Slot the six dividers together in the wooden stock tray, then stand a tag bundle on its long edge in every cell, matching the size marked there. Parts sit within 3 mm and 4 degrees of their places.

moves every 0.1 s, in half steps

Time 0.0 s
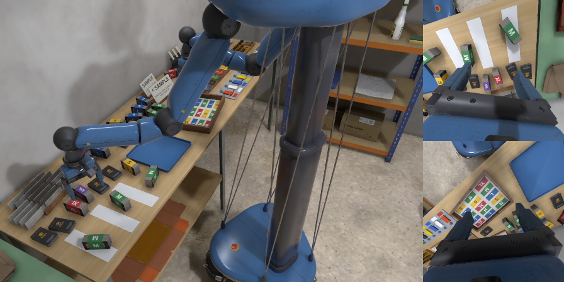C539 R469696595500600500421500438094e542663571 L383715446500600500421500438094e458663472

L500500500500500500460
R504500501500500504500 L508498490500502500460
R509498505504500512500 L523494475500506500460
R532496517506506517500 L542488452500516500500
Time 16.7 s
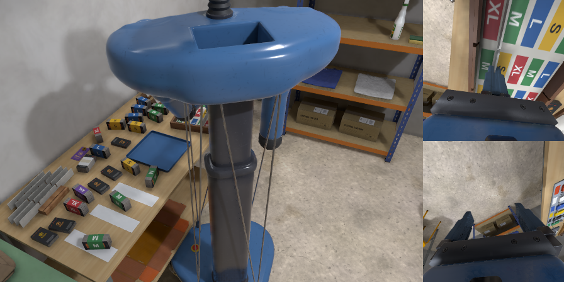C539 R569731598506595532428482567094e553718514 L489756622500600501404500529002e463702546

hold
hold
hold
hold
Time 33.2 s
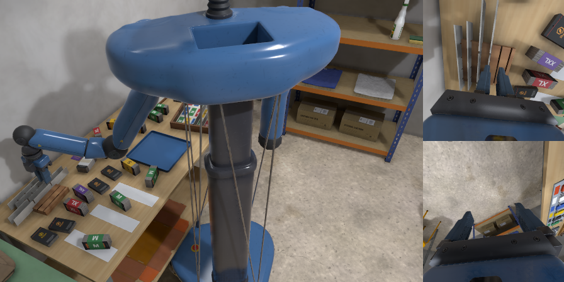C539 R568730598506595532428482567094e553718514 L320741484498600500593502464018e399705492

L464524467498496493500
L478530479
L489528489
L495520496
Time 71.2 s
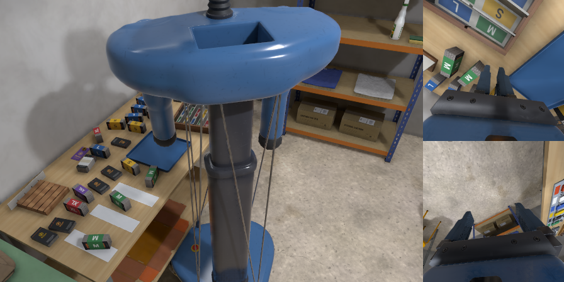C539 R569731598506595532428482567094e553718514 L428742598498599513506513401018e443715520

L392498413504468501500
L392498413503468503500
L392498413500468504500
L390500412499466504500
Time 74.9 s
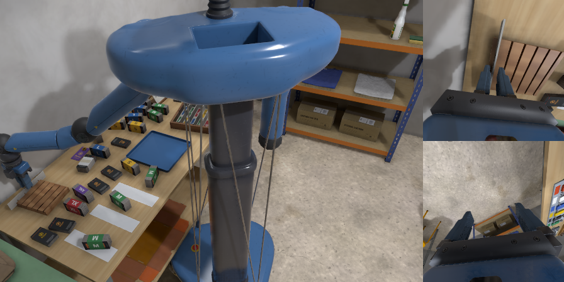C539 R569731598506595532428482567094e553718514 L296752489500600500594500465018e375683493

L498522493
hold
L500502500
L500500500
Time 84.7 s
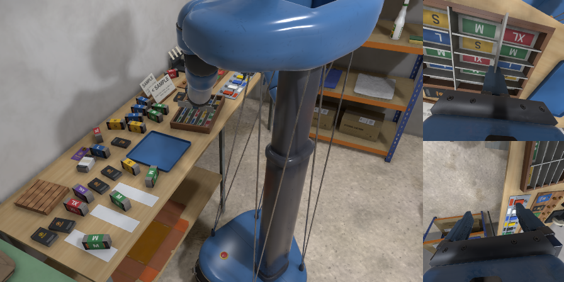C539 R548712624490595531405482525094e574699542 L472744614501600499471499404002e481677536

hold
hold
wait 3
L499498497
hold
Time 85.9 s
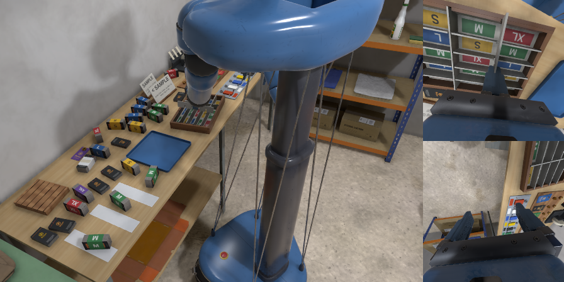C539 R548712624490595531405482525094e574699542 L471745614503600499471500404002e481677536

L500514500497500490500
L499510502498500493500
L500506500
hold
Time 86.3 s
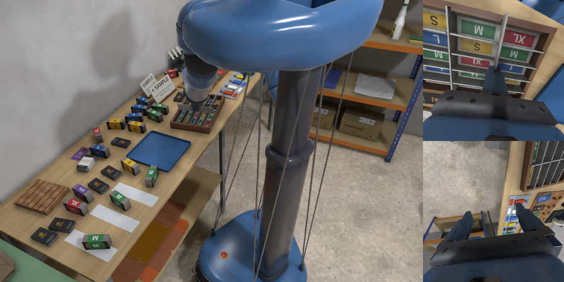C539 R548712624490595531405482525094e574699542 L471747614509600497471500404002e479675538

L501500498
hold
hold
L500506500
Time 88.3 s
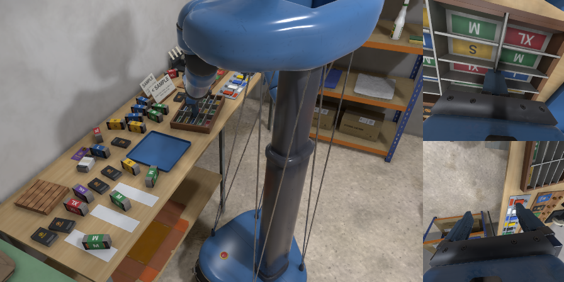C539 R548712624490595531405482525094e574699542 L472757614508600498471500404002e478672541

L501506498
L501506498
hold
hold
L501504498499500497516
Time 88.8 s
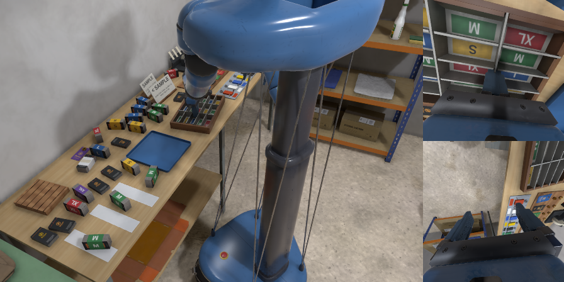C539 R548712624490595531405482524094e574699542 L472757614508600498471500404002e479672541

L501500498
L500490500
L501476498
L498456495
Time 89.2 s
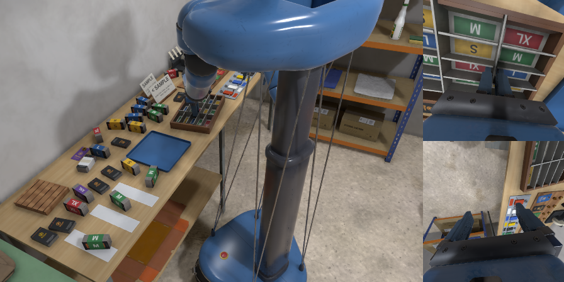C539 R548712624490595530405482525094e574699542 L472755614509600497471500404013e479673540

L494446487500500500532
L485452466500494500500
L475462443500484500500
L462476415500472500500
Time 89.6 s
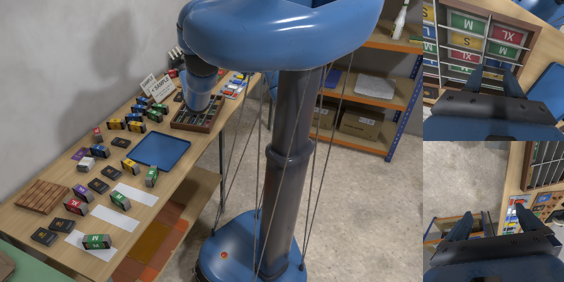C539 R548712624490595530405482525094e574699542 L467744605509600499479501402045e478682530

L453488394500464500500
L448496379499454502500
L448498375497444501500
L446498374497438501500
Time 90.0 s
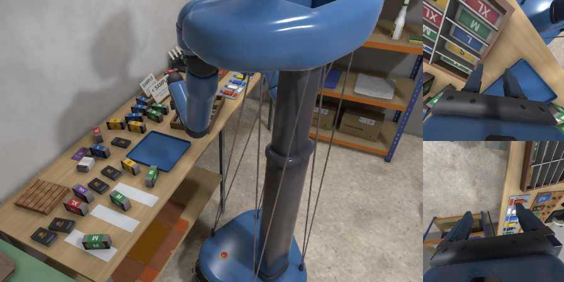C539 R548712624490595531405482524094e574699542 L456743579508600502516500401045e478694506

L445498376497434501500
L443498375497430501500
L443498375497424503500
L444500373497420503500
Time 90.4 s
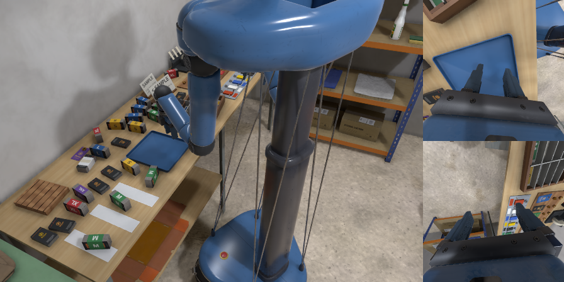C539 R548712624490595531405482524094e574699542 L445742555506600504559500420045e483699486

L444500373497420501500
L444498373497418501500
L444498373495416502500
L444498373495414502500
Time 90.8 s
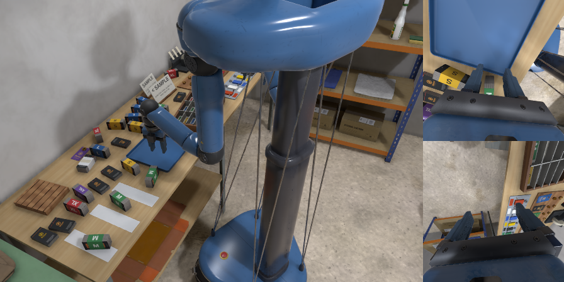C539 R548712624490595531405482524094e574699542 L431742524502600505597499477045e491699475

L444498373496414500500
L444498373496414500500
L445498371496414500500
L445498371496418500500
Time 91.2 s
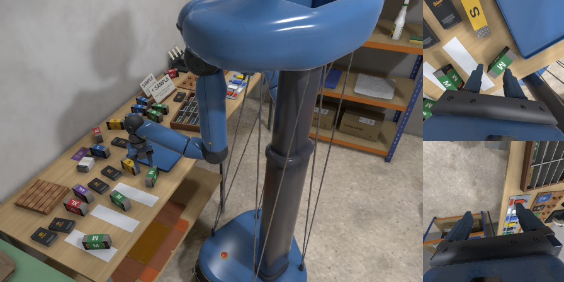C539 R548712624490595531405482524094e574699542 L419741496500600504592499540045e495699475

L443498371496420500500
L442498372496422499500
L444498373496426499500
L445498371496430499500
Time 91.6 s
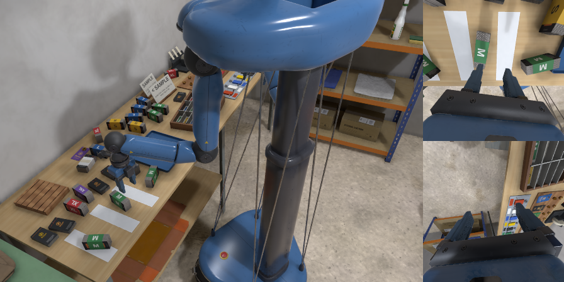C539 R548712624490595531405482525094e574699542 L408741472499600502560499580045e486699477

L445498371496434499500
L445498371498440499500
L447498372498446499500
L449498382496454499500
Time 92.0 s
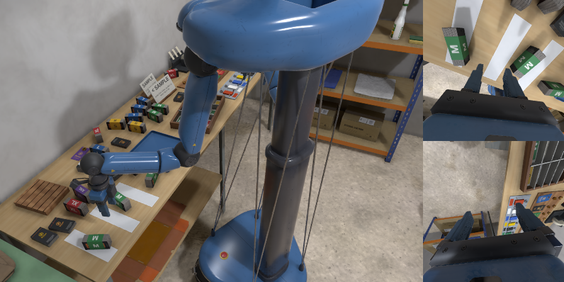C539 R548712624490595531405482524094e574699542 L396740445500600501519499598045e470697470

L453500394496464500500
L462510410497478501500
L470522428499488502500
L480530452
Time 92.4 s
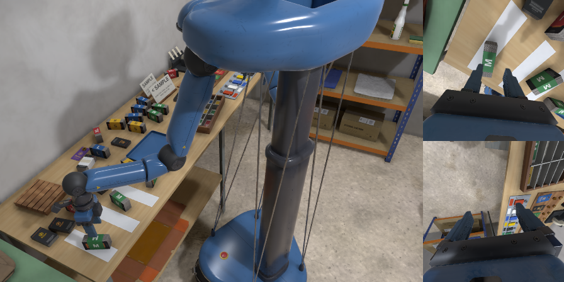C539 R548712624490595531405482524094e574699542 L387744424500600501500499600045e458693461

L489532474
L495524490
L499514497
L500508500
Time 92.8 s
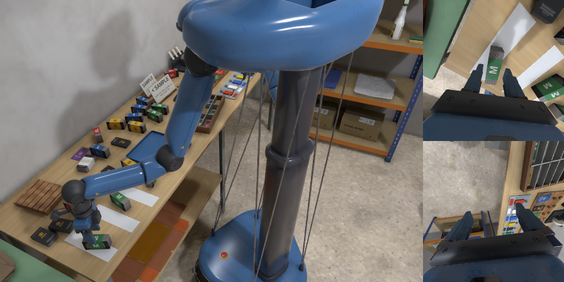C539 R548712624490595531405482525094e574699542 L386748422500600500500500600045e456692459

hold
hold
hold
L500504500
L500512500
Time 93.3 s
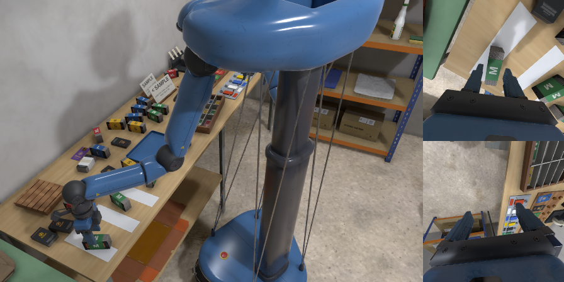C539 R548712624490595531405482525094e574699542 L386749422500600500500500600045e456692460

L500518500
L500520500
L501516498
L501510498
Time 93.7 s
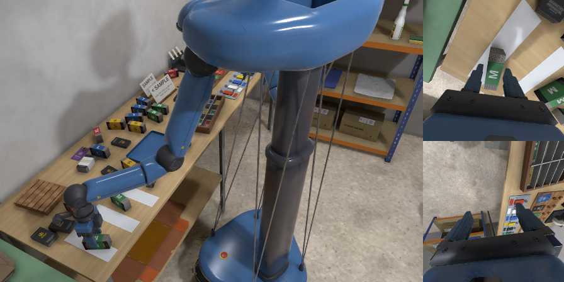C539 R548712624490595531405482525094e574699542 L386753422500600500500500600045e456692459

hold
hold
L500500500500500500477
hold
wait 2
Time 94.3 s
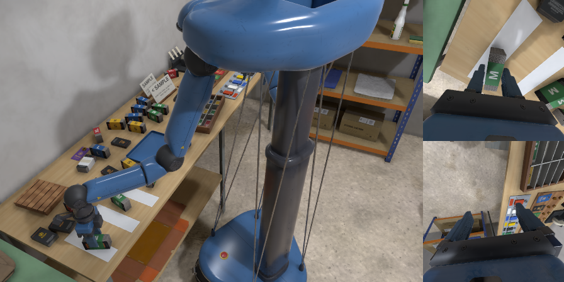C539 R548712624490595531405482525094e574699542 L386754422500600500500500600032e456692459

hold
hold
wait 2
L500478500500500500490
L502458505
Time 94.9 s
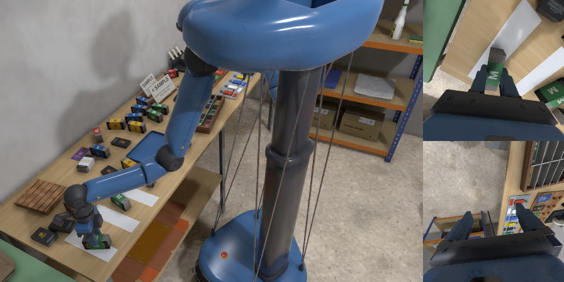C539 R548712624490595531405482525094e574699542 L386752422500600500500500600030e456692459

L510448525500502500500
L516446551501506498500
L527454586501514498500
L538468613500522500500
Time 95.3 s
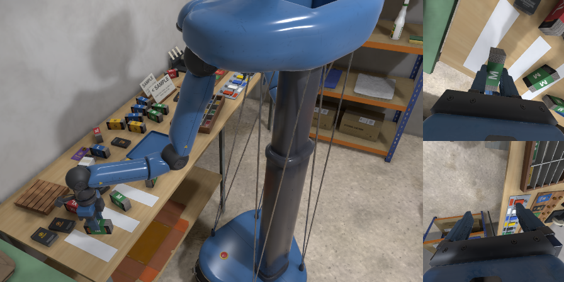C539 R548712624490595531405482525094e574699542 L390741433500600500505500600030e462694465

L543480626500528500500
L544486631501532498500
L543488633503536499500
L543490633502540501500
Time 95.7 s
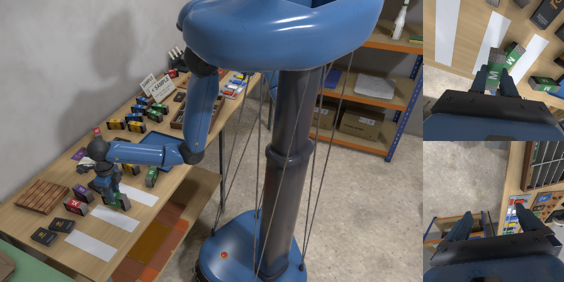C539 R548712624490595531405482525094e574699542 L399737461500600499529501596030e475698475

L543492633502544501500
L543494633502546501500
L542494634502546501500
L542492634502548501500
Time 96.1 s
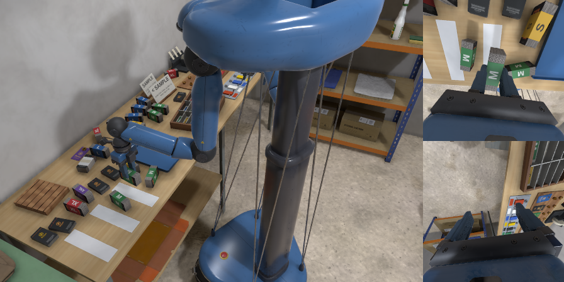C539 R548712624490595531405482525094e574699542 L409736490499600500559501581030e485699477

L543492633502550501500
L545492633502550501500
L544492635502550501500
L542492634503550499500
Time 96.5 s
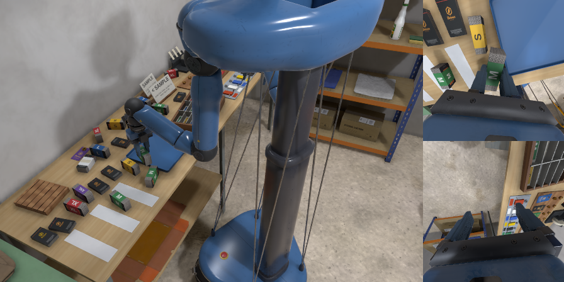C539 R548712624490595531405482525094e574699542 L419734519498600500585502553030e485699479

L542492634503550499500
L542492634503550499500
L544492635503548499500
L544492635501546498500
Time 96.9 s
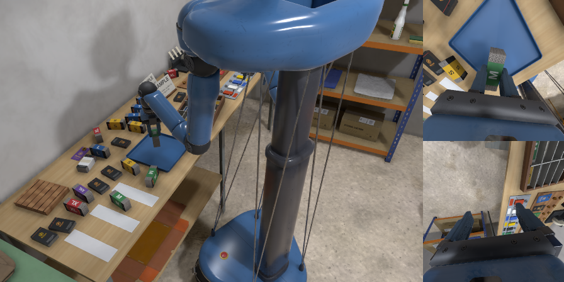C539 R548712624490595531405482525094e574699542 L429732548499600501598501519030e478698489

L544492635501542498500
L544492635501540498500
L544490635498536499500
L543490633498534499500
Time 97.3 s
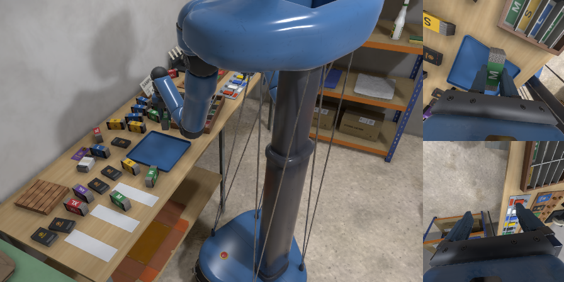C539 R548712624490595531405482525094e574699542 L438731577500600500599500489030e473692508

L541492625501528498500
L538496613503522499500
L530506593502514501500
L524516571502508501500
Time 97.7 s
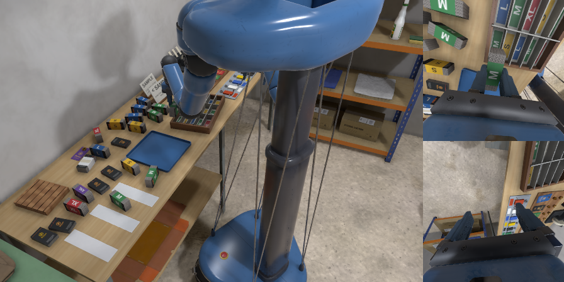C539 R548712624490595531405482525094e574699542 L446730599500600499596500473030e472683526

L514524546
L509528527
L503522514
L500514504
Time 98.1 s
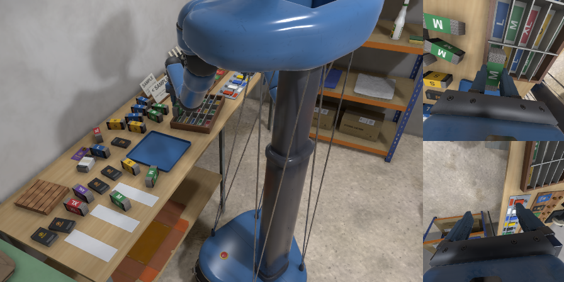C539 R548712624490595531405482525094e574699542 L449736608500600500596500471030e472679532

L500506500
hold
hold
L500508500
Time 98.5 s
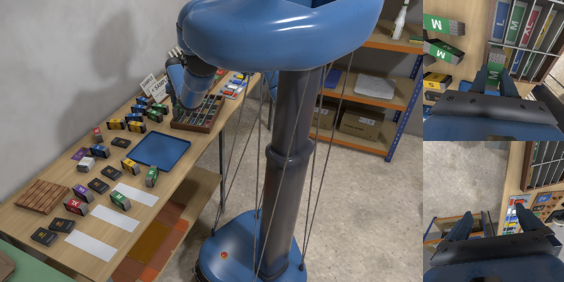C539 R548712624490595531405482525094e574699542 L449737608500600500596500471030e472679532

L500518500
L498532499
L498540499
L500542500
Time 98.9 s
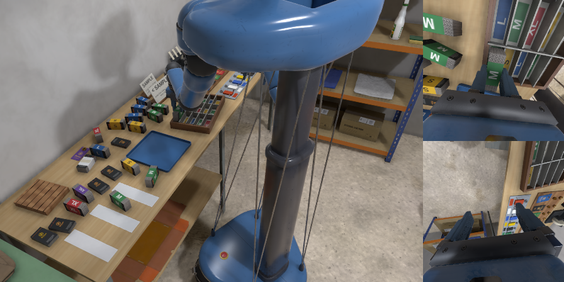C539 R548712624490595531405482525094e574699542 L449743608500600500596500471030e472679532

L500538500
L500528500
L500516500
L501506498
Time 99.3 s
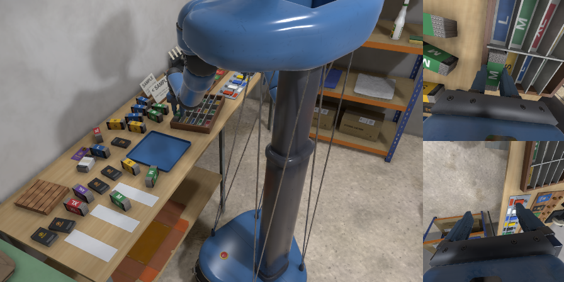C539 R548712624490595531405482525094e574699542 L449750608500600500596500471030e472678533

L501502498
hold
hold
L500500500501500498516
hold
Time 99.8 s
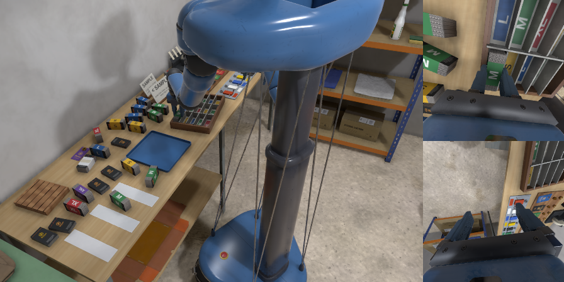C539 R548712624490595531405482525094e574699542 L449751608500600500596500471030e472678533

hold
hold
hold
hold
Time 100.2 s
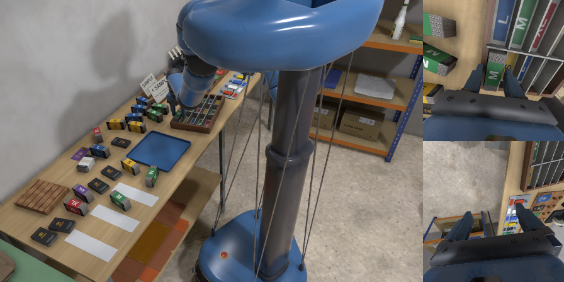C539 R548712624490595531405482525094e574699542 L449751608501600500596499471046e472678533

L500488500
L500468500
L499456487
L493452467499498502500
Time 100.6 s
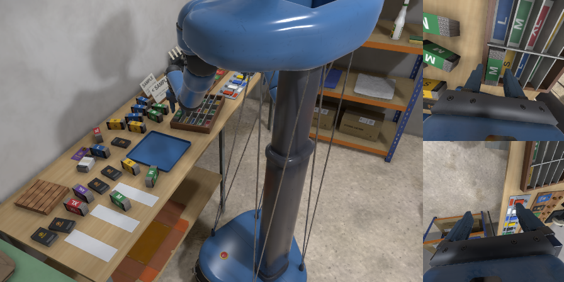C539 R548712624490595531405482525094e574699542 L449745607501600501596500471046e472680531

L487462435497498501500
L478474397496498500500
L473488371493496502500
L470496362493496502500
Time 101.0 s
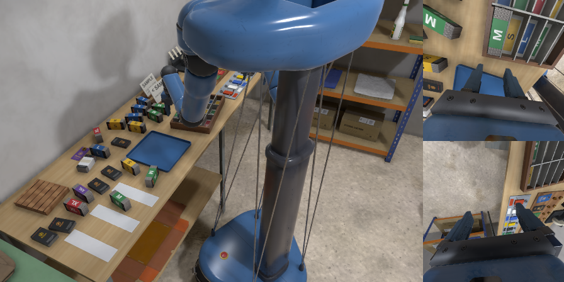C539 R548712624490595530405482524094e574699542 L444739587499600498596500473046e474690514

L470500357493496502500
L470502357490494503500
L471502358490494505500
L470500357493494506500
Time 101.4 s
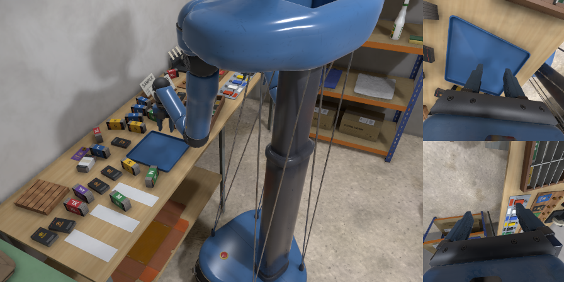C539 R548712624490595531405482525094e574699542 L437739556498600493597501477046e479697493

L470500357493494506500
L470500357492494505500
L470502362490496503500
L473502371491496501500
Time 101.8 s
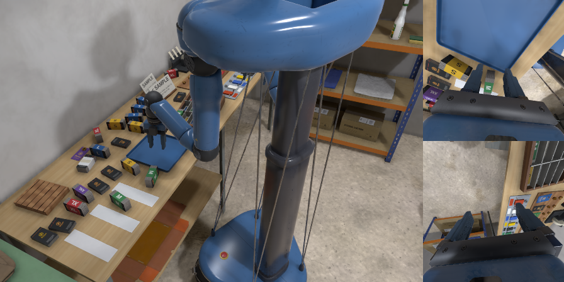C539 R548712624490595531405482524094e574699542 L430739526495599489598503480046e488699477

L478508386492496499500
L481520405491498496500
L486530430
L491536456496500499500
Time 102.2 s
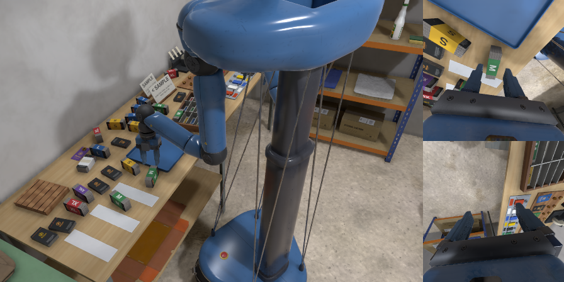C539 R548712624490595531405482525094e574699542 L426742505497599484598500482046e495699473

L496532477
L499522491
L499512497
hold
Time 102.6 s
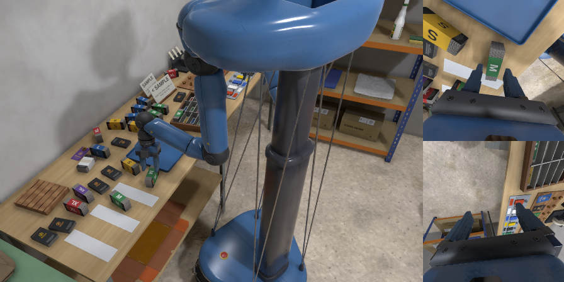C539 R548712624490595531405482525094e574699542 L426748502497599484598500482046e496699473

hold
hold
L500506500
L499512502500502500500
L501518503
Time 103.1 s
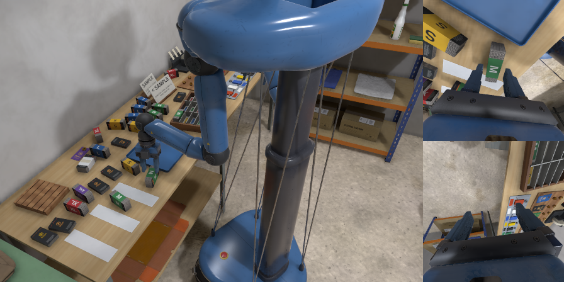C539 R548712624490595531405482525094e574699542 L425749502497599483598500482046e496699473

L502522501500502500500
L500518500
L500510500
L500506500
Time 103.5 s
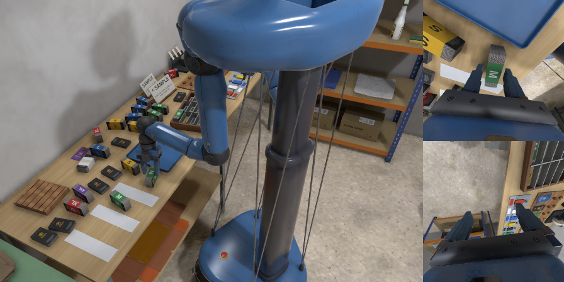C539 R548712624490595531405482525094e574699542 L426753502497599483598500481046e497699472

hold
hold
L500498500500500500476
hold
hold
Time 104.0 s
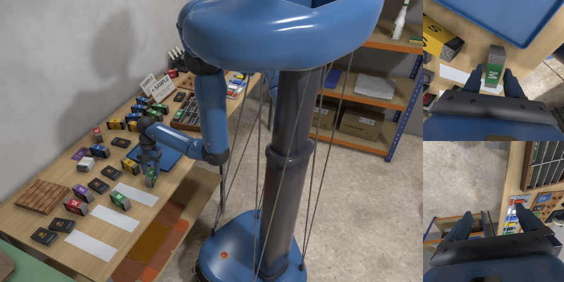C539 R548712624490595531405482525094e574699542 L426753502497599483598500481042e497699472

hold
hold
hold
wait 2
L500480500
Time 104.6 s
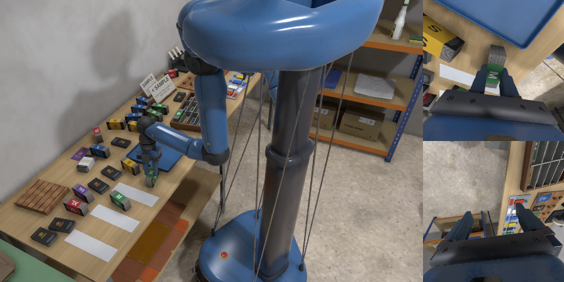C539 R548712624490595531405482525094e574699542 L426753502497599483598499481030e497699472

L501460503
L510448519500506500500
L523446541500516500500
L541458572500536500500
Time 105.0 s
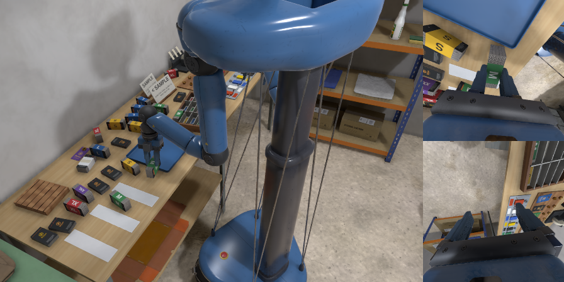C539 R548712624490595531405482525094e574699542 L429742509495599484596500472030e496699472

L552472598500556500500
L557480608501572498500
L559486609501584498500
L555490603501588498500
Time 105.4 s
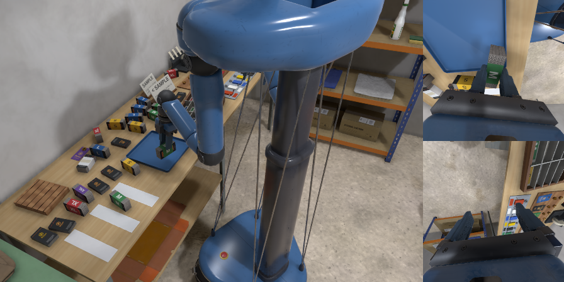C539 R548712624490595531405482525094e574699542 L442738532487598488565500424030e492699473

L551490595501588498500
L548490592501588498500
L547490589501588498500
L548490587503588499500
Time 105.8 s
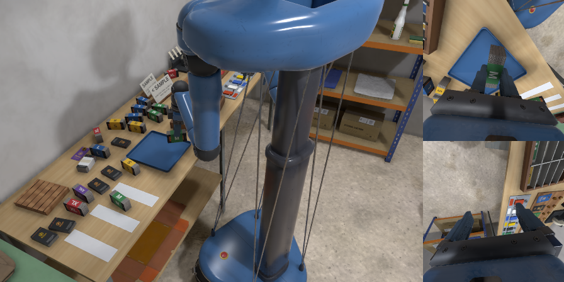C539 R548712624490595531405482525094e574699542 L453735552483599499504499400030e488699479

L547492585503588499500
L547492585500588500500
L548490585500586500500
L548490585501586498500
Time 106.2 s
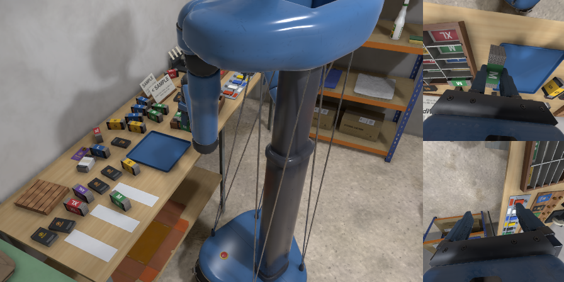C539 R548712624490595531405482525094e574699542 L463734570486599509441499419030e486699488

L548490587501588498500
L551488589500586500500
L556488593502586501500
L560488599503586499500
